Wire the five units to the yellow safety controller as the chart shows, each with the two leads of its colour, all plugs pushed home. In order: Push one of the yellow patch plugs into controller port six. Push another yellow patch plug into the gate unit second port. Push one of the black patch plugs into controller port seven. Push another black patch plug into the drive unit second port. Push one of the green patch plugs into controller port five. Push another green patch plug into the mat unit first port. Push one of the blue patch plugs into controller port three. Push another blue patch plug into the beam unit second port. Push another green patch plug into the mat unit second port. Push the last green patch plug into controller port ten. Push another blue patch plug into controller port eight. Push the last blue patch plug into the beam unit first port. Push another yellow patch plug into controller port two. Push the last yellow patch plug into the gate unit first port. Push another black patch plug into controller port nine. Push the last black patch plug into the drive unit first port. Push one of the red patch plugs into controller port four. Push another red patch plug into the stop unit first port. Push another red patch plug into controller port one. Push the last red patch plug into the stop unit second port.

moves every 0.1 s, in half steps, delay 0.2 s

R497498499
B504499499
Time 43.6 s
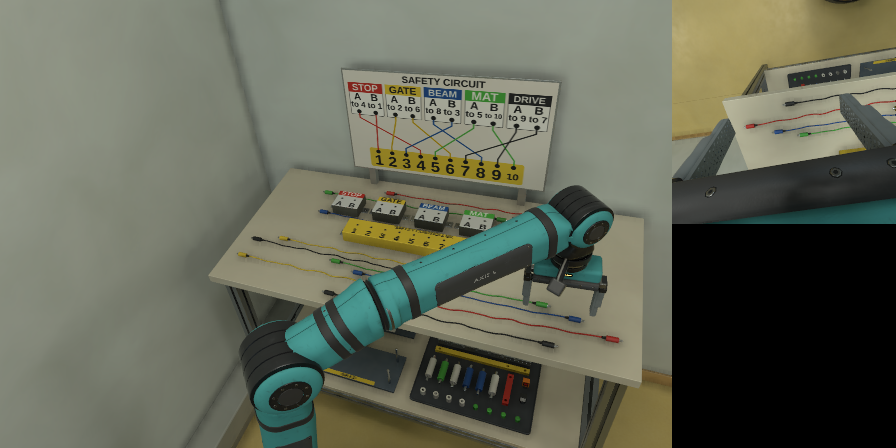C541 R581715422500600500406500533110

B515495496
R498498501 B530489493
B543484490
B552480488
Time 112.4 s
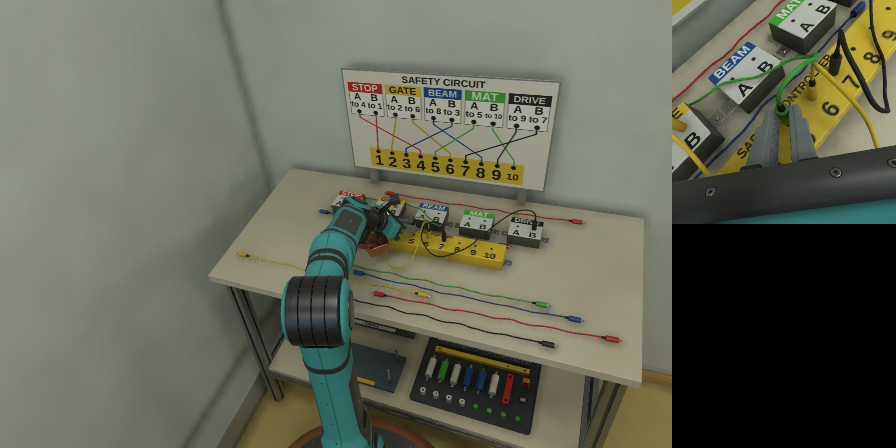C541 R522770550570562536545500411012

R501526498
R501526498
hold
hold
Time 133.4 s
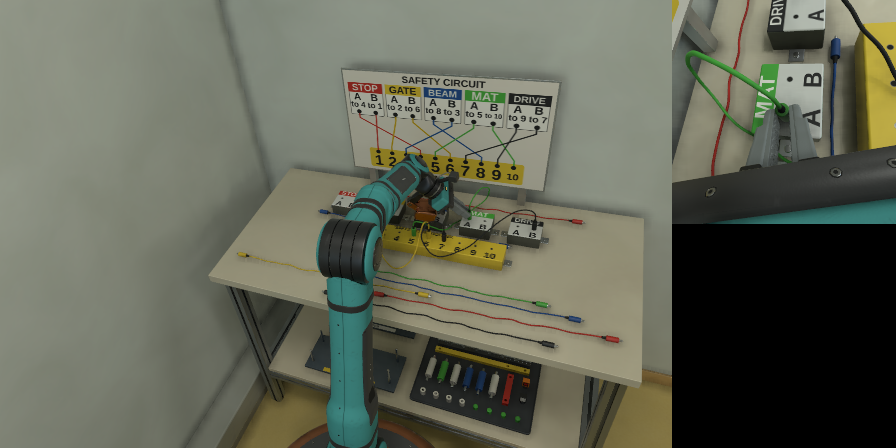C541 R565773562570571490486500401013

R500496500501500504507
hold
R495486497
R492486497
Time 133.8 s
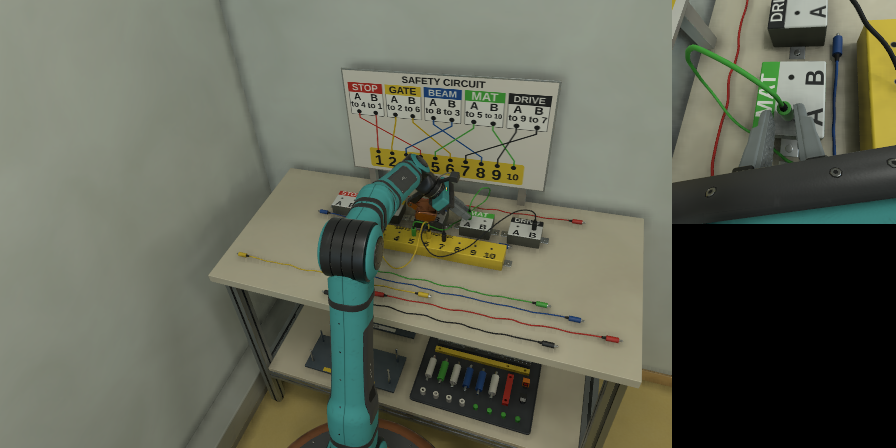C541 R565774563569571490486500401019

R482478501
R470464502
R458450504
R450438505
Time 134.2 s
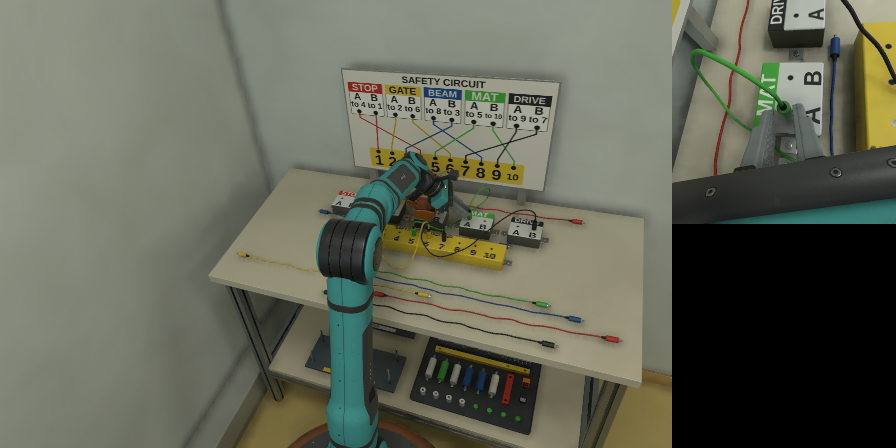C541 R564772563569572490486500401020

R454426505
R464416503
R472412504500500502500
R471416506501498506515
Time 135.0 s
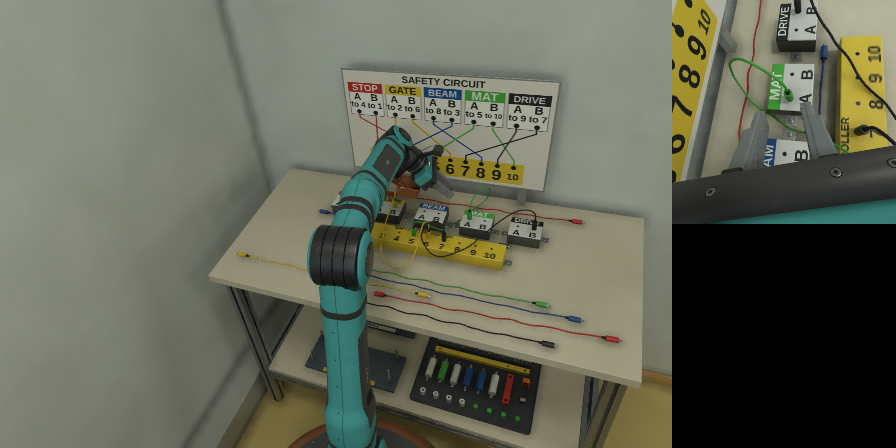C541 R551750565566575491487500401035

R347492554505488562500
R337496559505488566500
R335498559504488568500
R334498560503486568500
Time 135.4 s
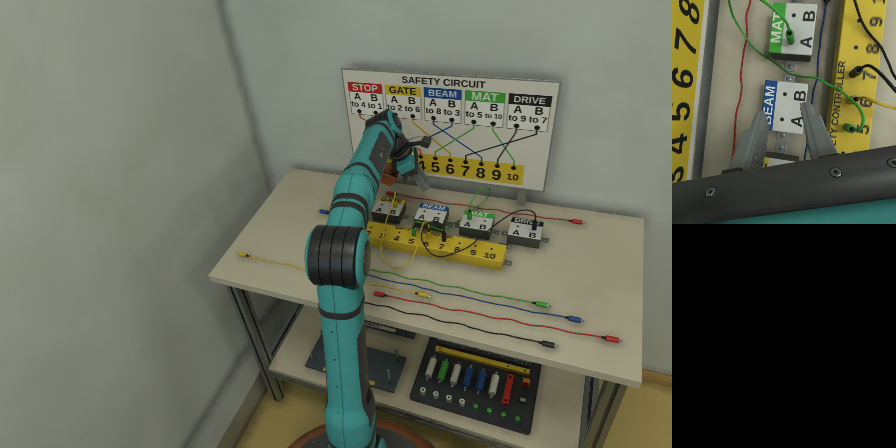C541 R535748571547588496491500400035

R333498560502486570500
R334498559501486570500
R333500561499488570500
R334502560500488570500
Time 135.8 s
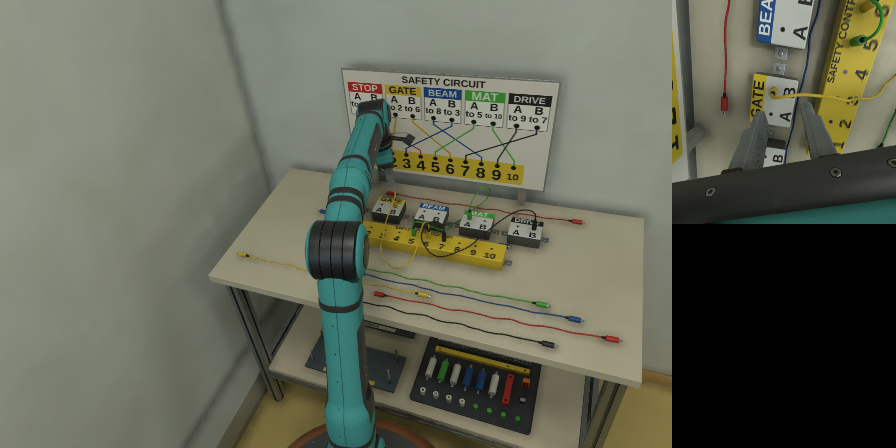C541 R509748581514599499498500400035

R335516559499488570500
R338532557498488570500
R355554551495488568500
R377572544494488564500
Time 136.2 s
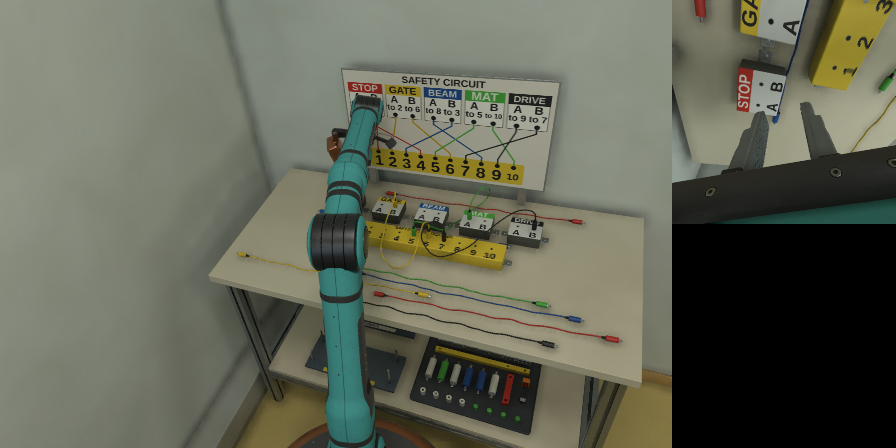C541 R481749591474597498506500400035

R415588531496490554500
R446592519496492540500
R473586507499496526500
R490574501
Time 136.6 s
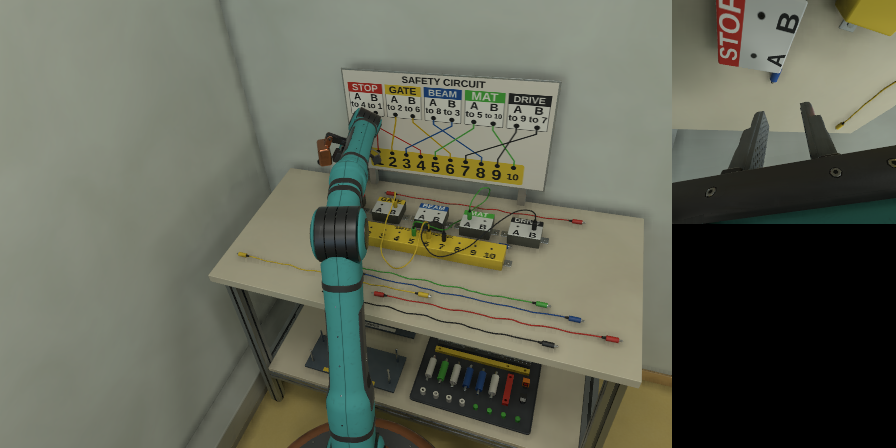C541 R463760598446584493512500401035

R498554498
R500532498
hold
hold
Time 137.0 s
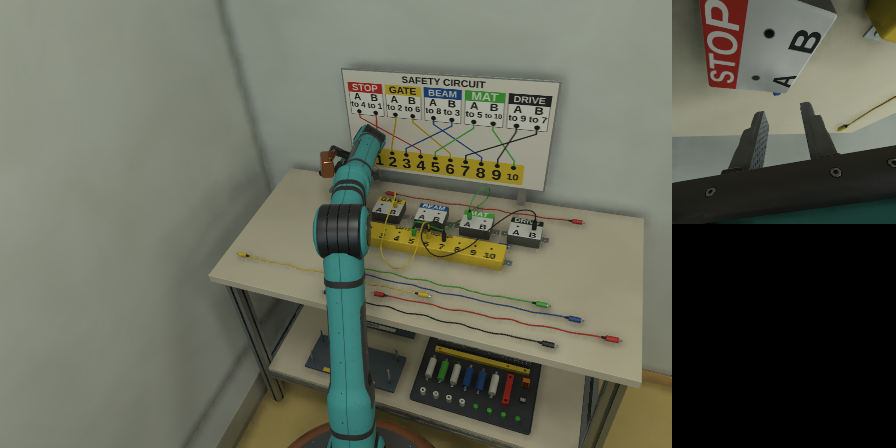C541 R460771599439579492513500401035

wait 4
R503498496
hold
hold
R498496498
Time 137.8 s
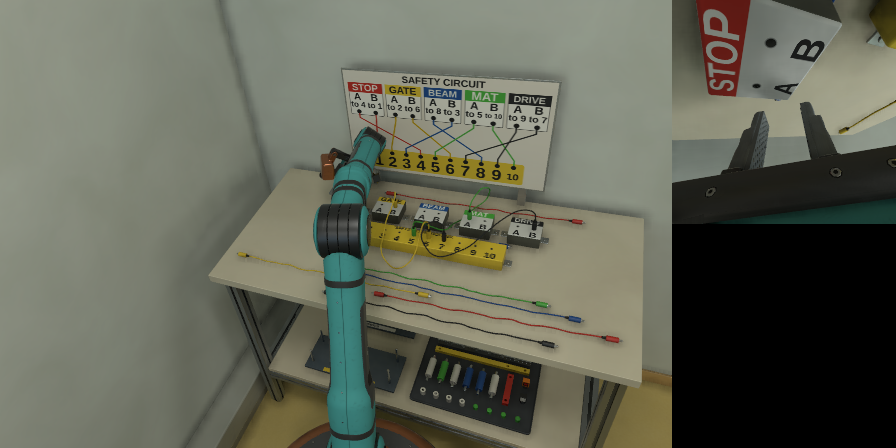C541 R460773599439579492513500401035

R492496497
R480500495
R469510492
R463528491500498502500
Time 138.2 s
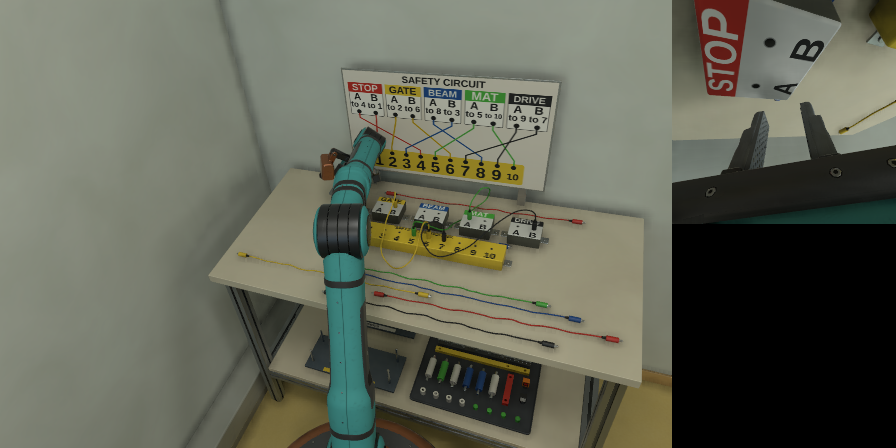C541 R460773599439579492513500401035

R461546491
R465558493
R471558494500500500500
R480546495
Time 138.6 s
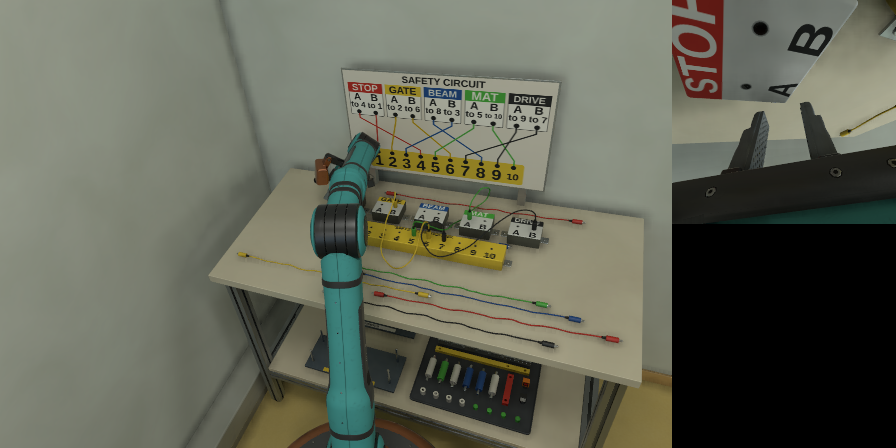C541 R454778598439579491514500401035

R488530496
R494514497
hold
hold
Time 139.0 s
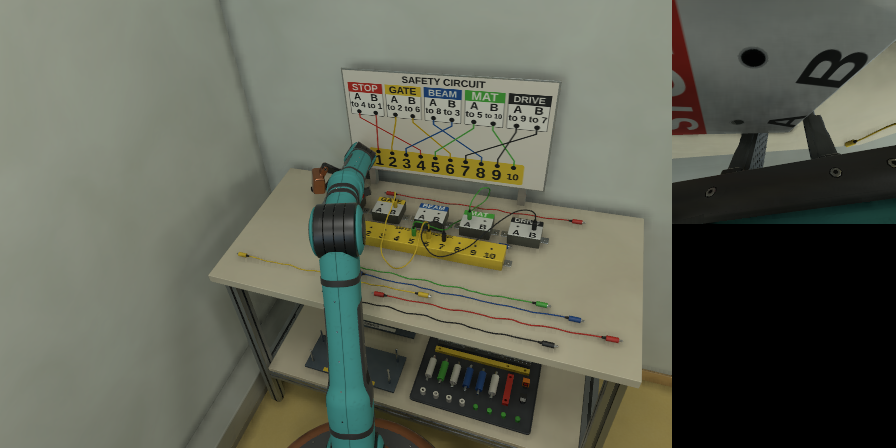C541 R451785598439579491514500401035

hold
R500498498500500500465
hold
hold
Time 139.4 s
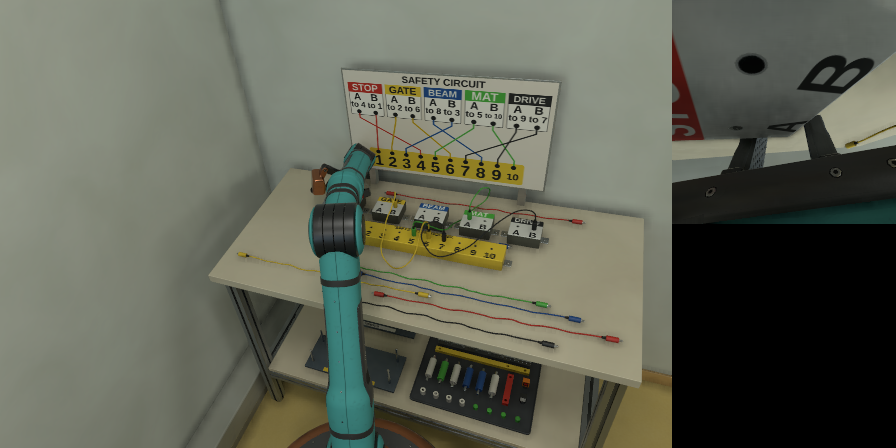C541 R451786598439579491514500401031

hold
R500498502
R500496502
R500488502
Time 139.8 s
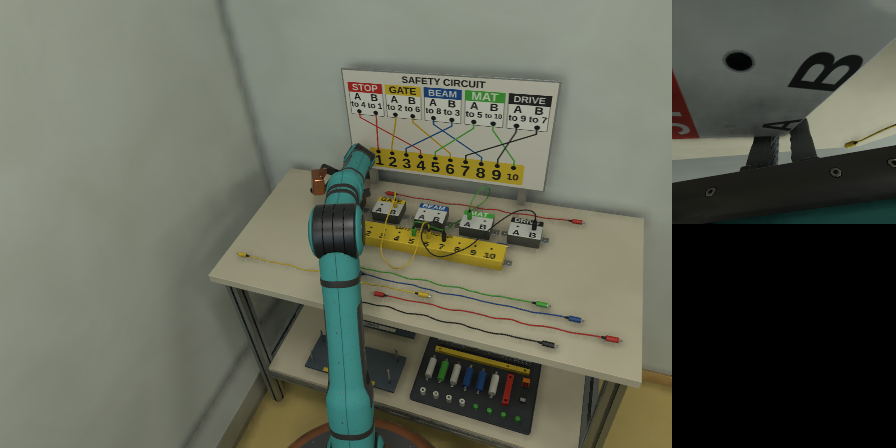C541 R451785597439579492513500401012

R498470502
R493450505
R472436510500498500500
R447430521500496502500
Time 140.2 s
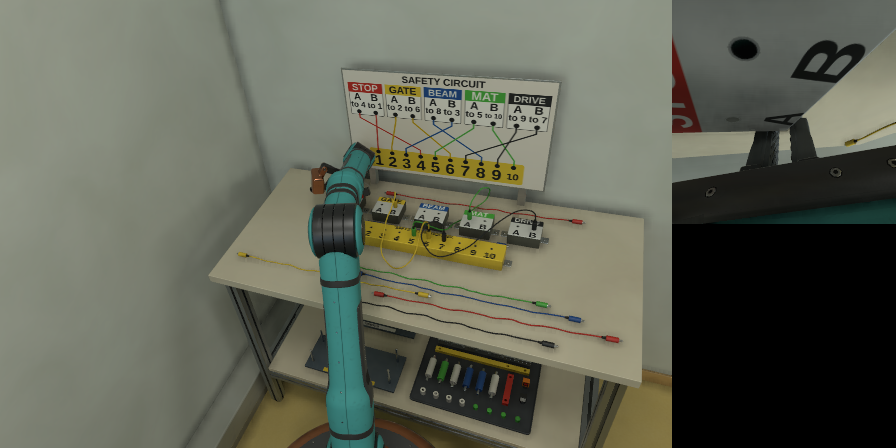C541 R450784597439579492514500401012

R410442536499492506500
R380460549498488512500
R354478554498482516500
R341488549497478520500
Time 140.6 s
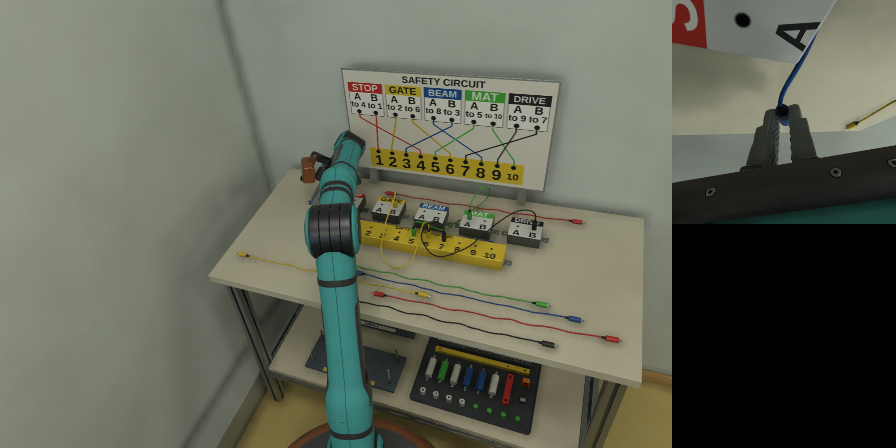C541 R444775600439579490515500401012

R340494525495476524500
R351496496495476523500
R374494460494478521500
R397494432495482517500
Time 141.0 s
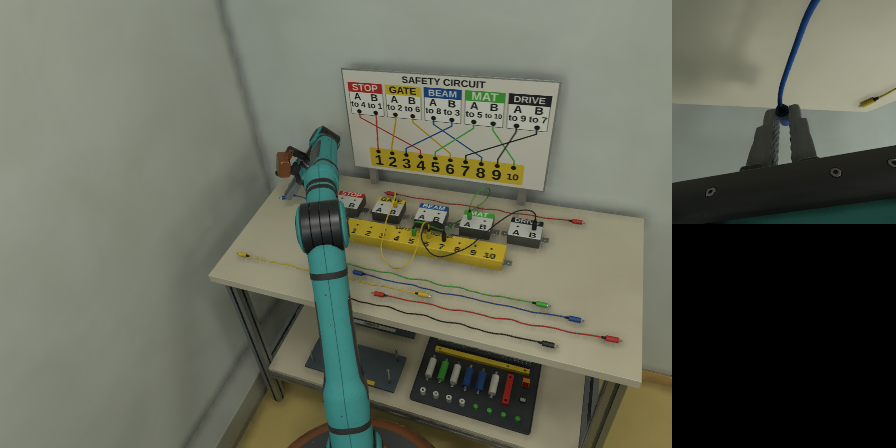C541 R418773608433572481527499404012

R417492413496488511500
R428484404497492508500
R433466402
R436438400
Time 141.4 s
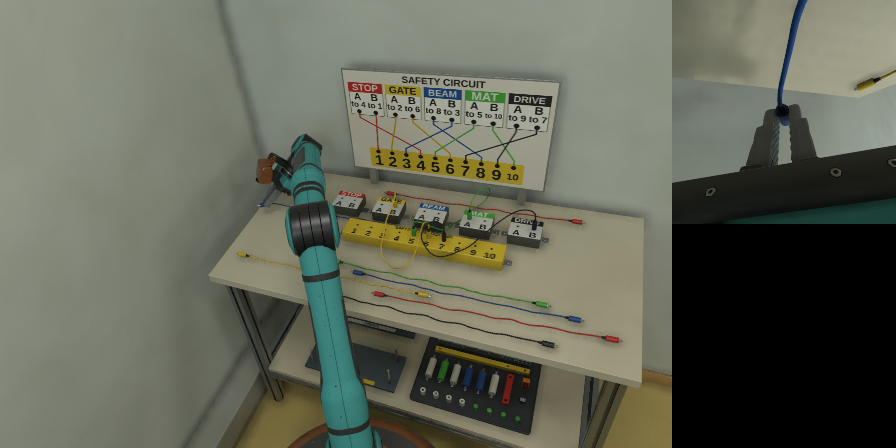C541 R403773601430566473536500407012

R437404400
R437374399
R437352399
R437342399
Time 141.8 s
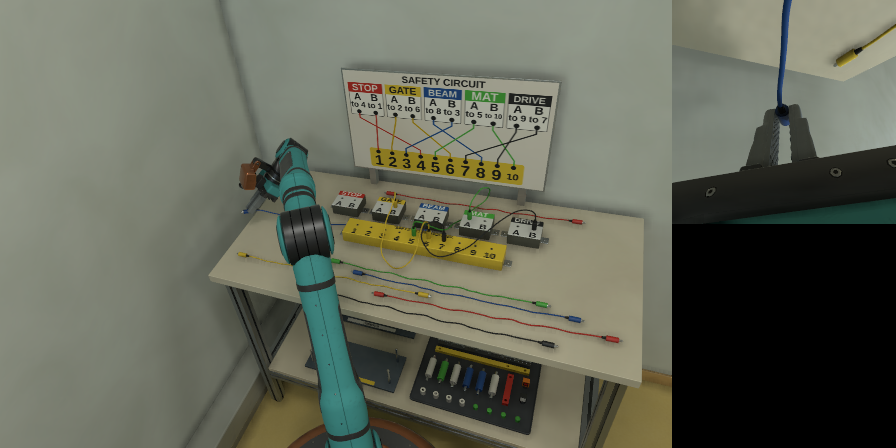C541 R391763584429564471537500407012

R438338397
R438336397
R437336399
R437336399
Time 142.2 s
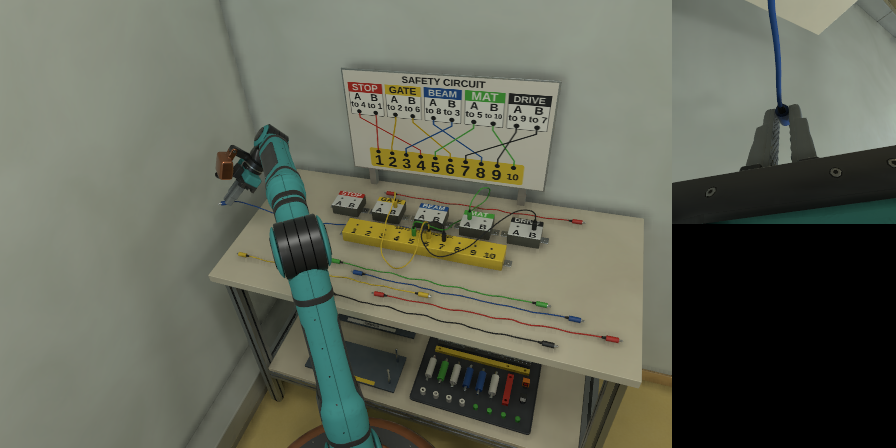C541 R383743571429565471537500407012

R437336399
R437334399
R438336397
R437338399
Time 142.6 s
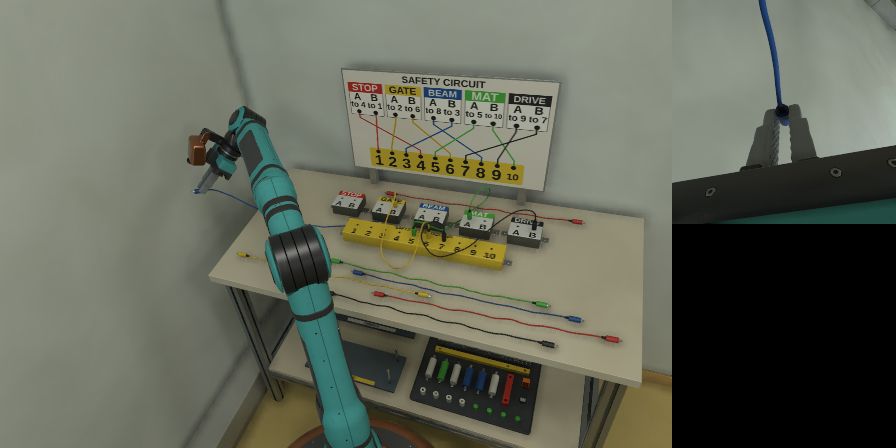C541 R372715554429565471537500407012

R441346405
R448360415
R470392434
R496426455
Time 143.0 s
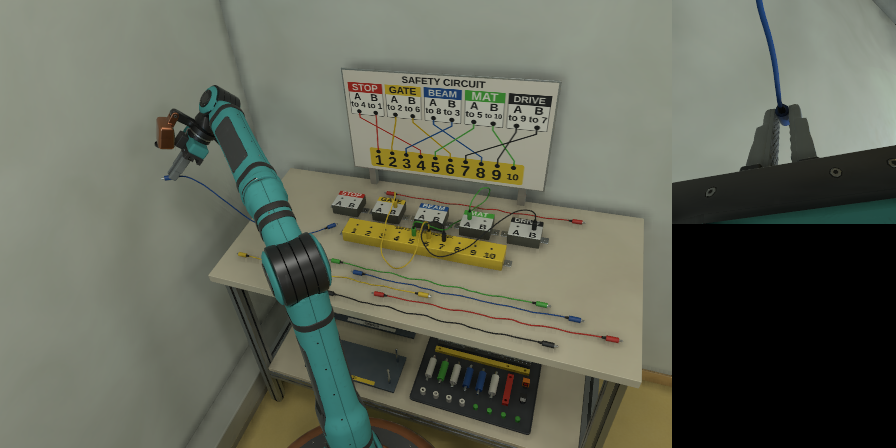C541 R363694541429565471537500407012

R538470481502500501500
R575506500501500498500
R611538514504500491500
R634560521507500481500
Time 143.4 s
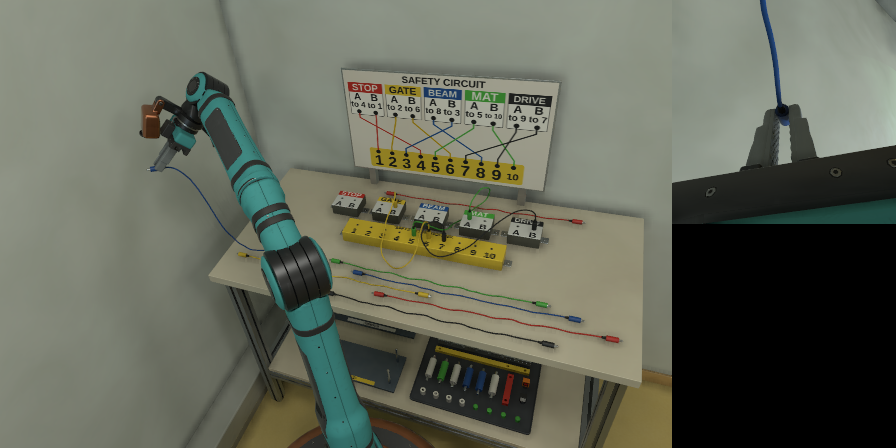C541 R362680533429565472537500407012

R646574524513498468500
R652582524517498457500
R654584525521496448500
R655584526523496444500
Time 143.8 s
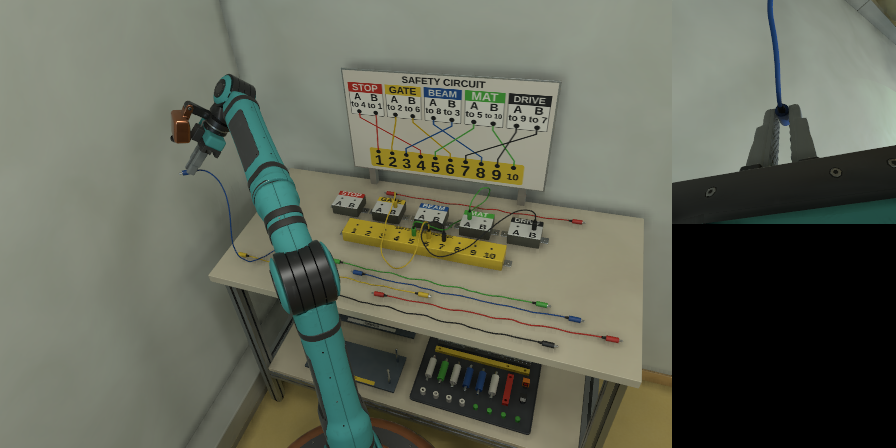C541 R381689537435572474537500407012

R655584527524496443500
R656586526525496441500
R656586527525498441500
R657584525526496439500
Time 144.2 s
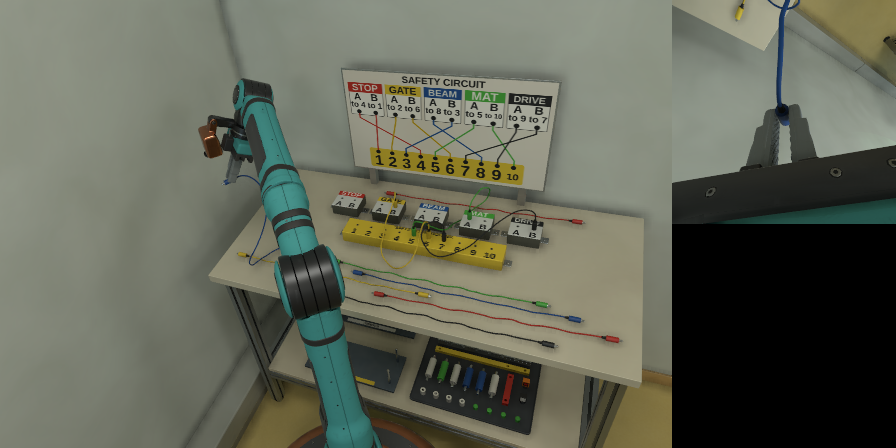C541 R405703541458589482539500408012

R658584527526496439500
R658584527526496439500
R656584527526496441500
R655584525526498442500
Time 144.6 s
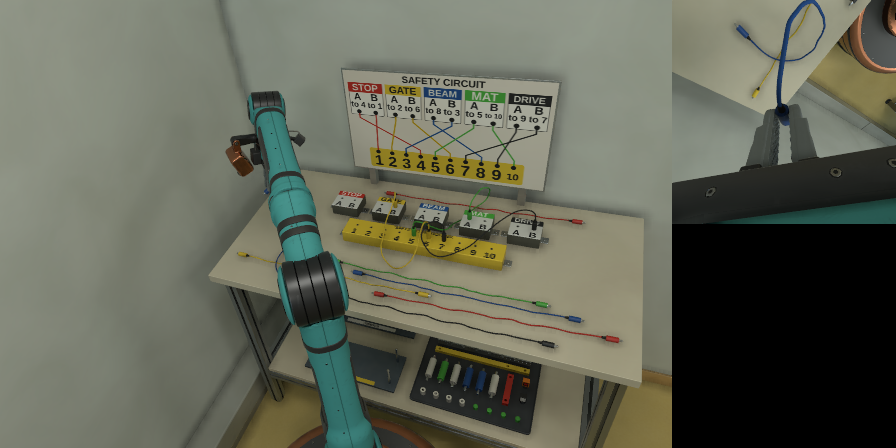C541 R428717545487599494540500409012

R657584527528496442500
R657584527528496443500
R655584526528496443500
R655582527527496442500
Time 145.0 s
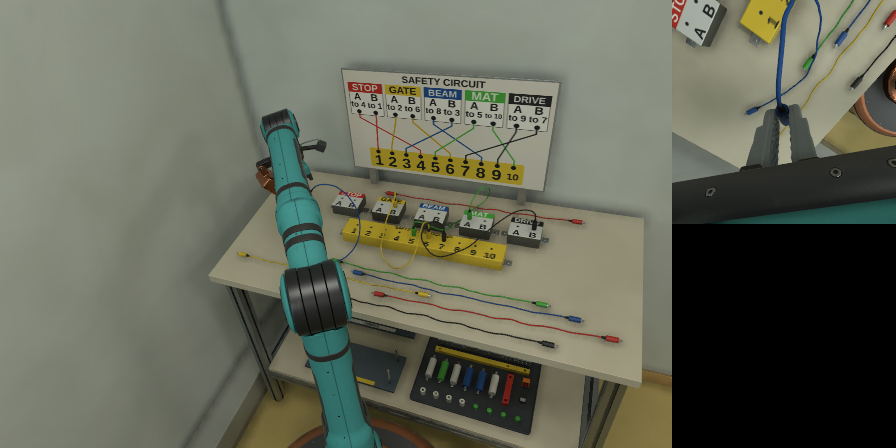C541 R452730550516598507542500409012

R653574527527496442500
R653562528527496442500
R647550525528496445500
R637546523528496447500
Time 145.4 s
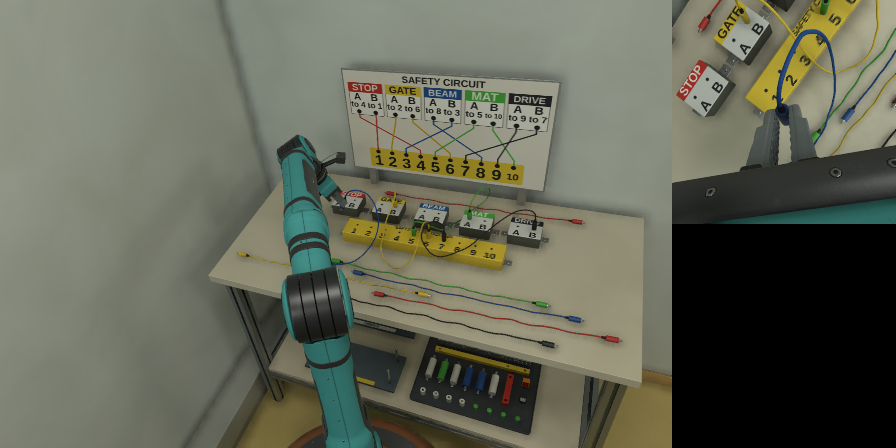C541 R476743554544587521543500410012

R612556521524496454500
R582568515518496462500
R549576509513496473500
R525574503
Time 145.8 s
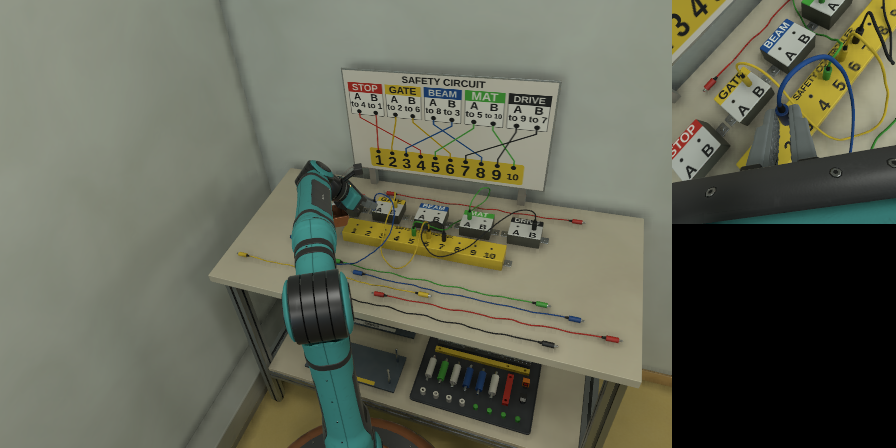C541 R496751558565569532544500410012

R509558500
R503538499
R501520498
hold
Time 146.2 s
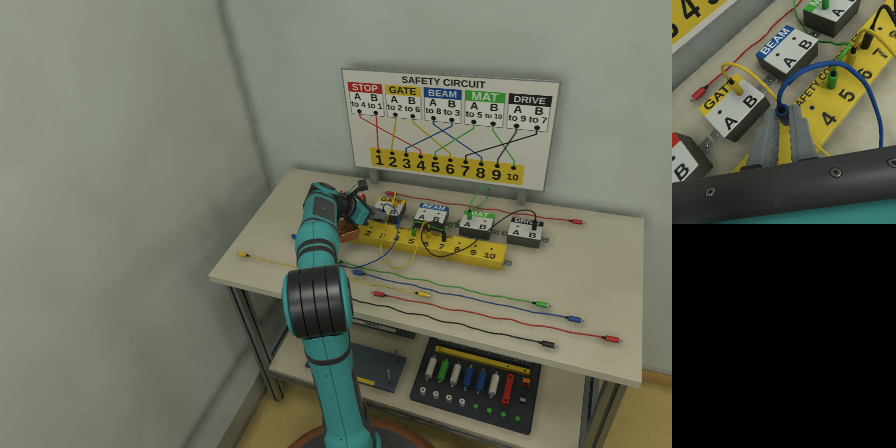C541 R501762559570562536545500411012

hold
hold
hold
hold
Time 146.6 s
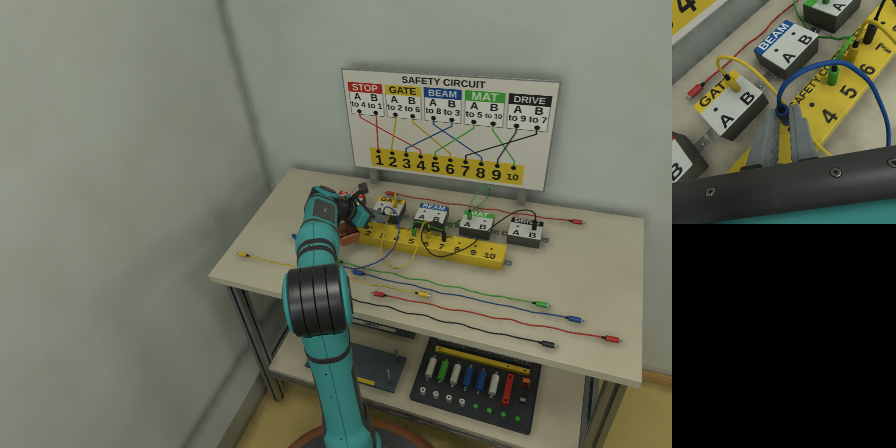C541 R501764559570562536546500411012

hold
R500510500
R500520500
R500530500
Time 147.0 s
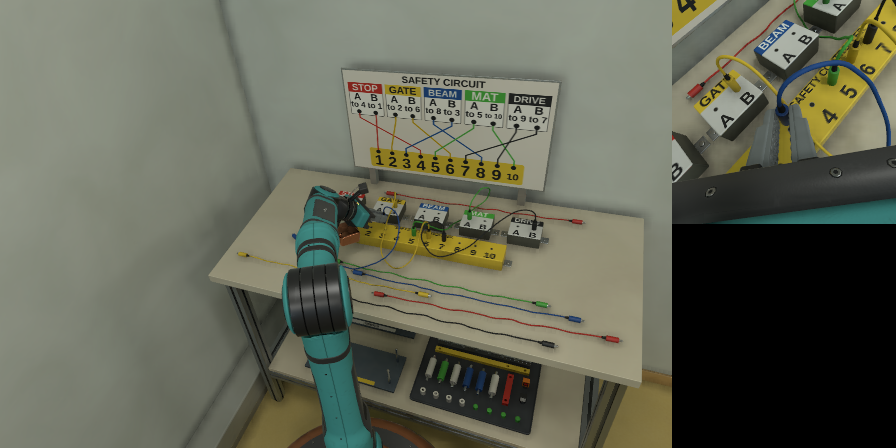C541 R501764559570562536546500411012

R499530497
R500528496
R500526496
R501526498
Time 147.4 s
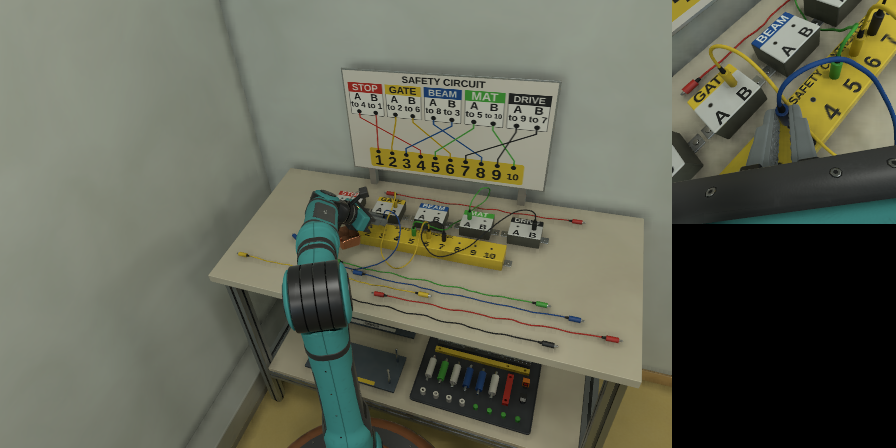C541 R501769559570562536546500411012

R501526498
R501524498
R501524498
R501522498
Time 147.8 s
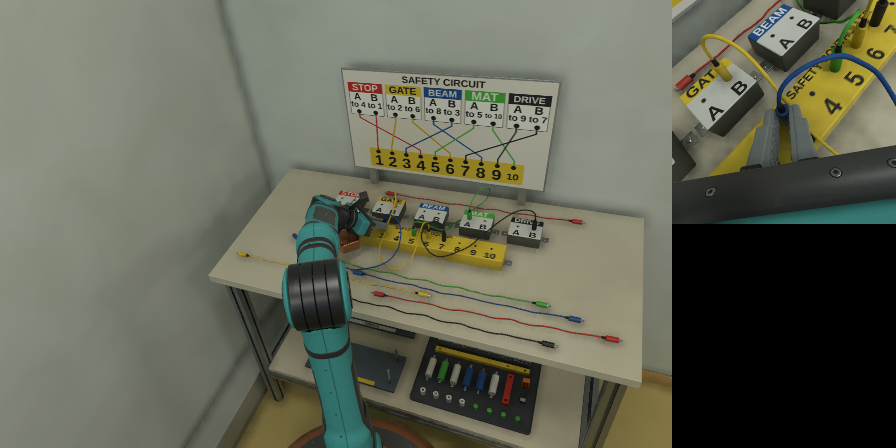C541 R501772559571561536546500411012

hold
hold
hold
hold
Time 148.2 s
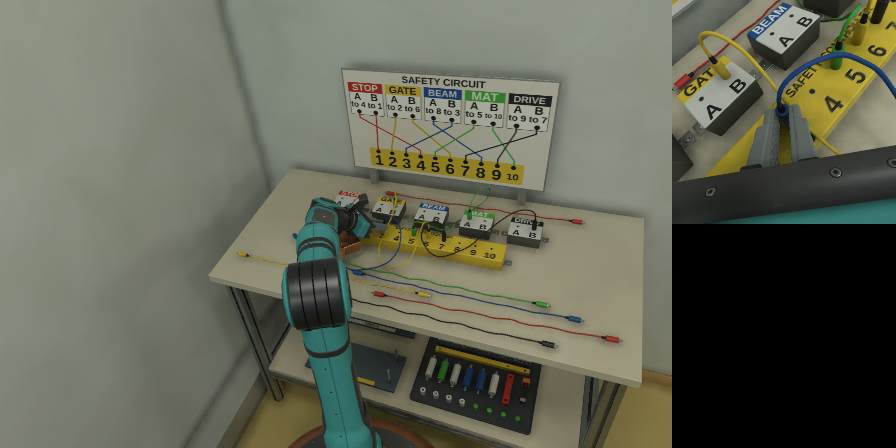C541 R501773559571560537546500411012

R501506498
R501498498498500504510
R501496498498500504508
hold
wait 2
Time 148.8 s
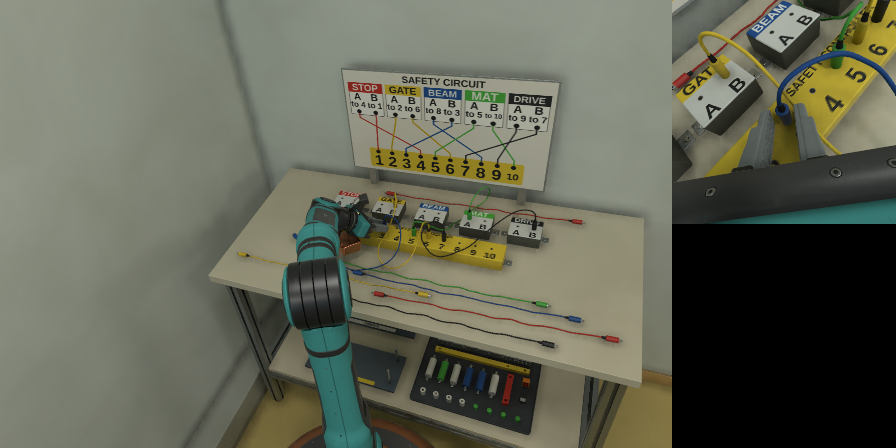C541 R501774559571561536546500411022

R499492497
R496486495
R488470492
R481452488
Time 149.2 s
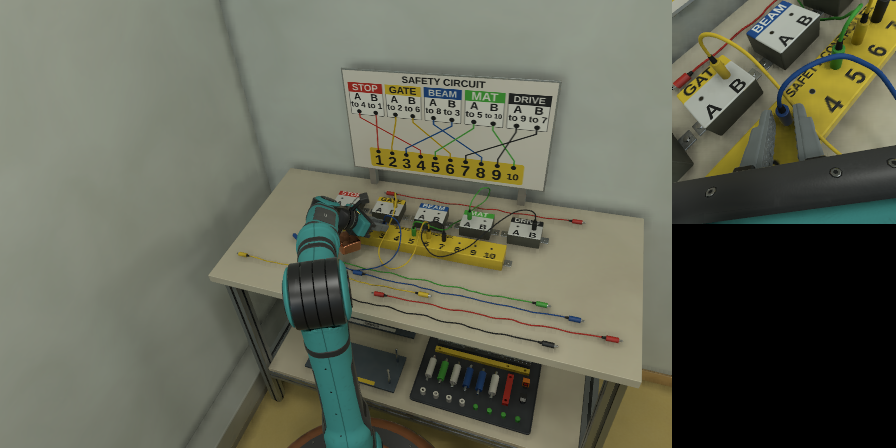C541 R501773559570561536546500411020

R478434486
R476420485
R480412487
R485410490499502502500
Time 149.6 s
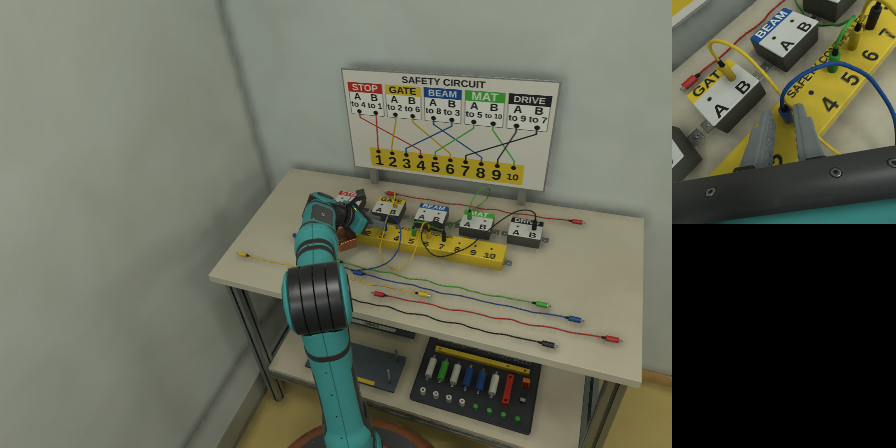C541 R498767558570561536546500411020

R485414494496506507500
R481426497492512516500
R467448499486522533500
R451468501481532549500
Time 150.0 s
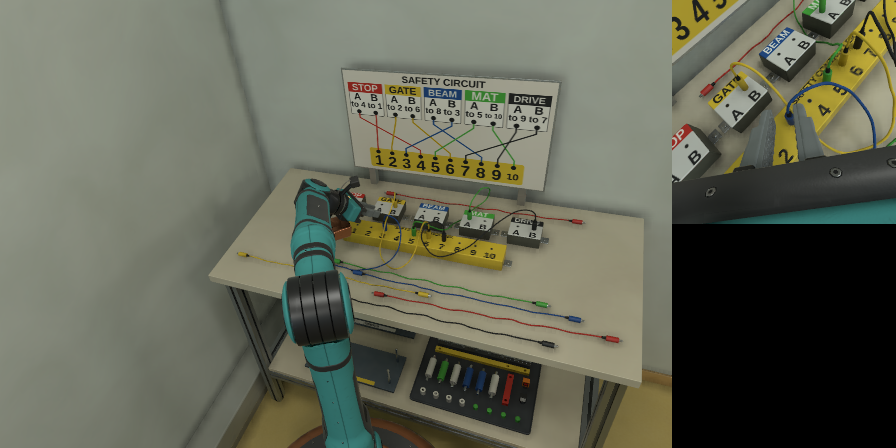C541 R495754557570562535545500411020

R436484500479542565500
R426492501479548575500
R422496501483550583500
R419496501485552587500
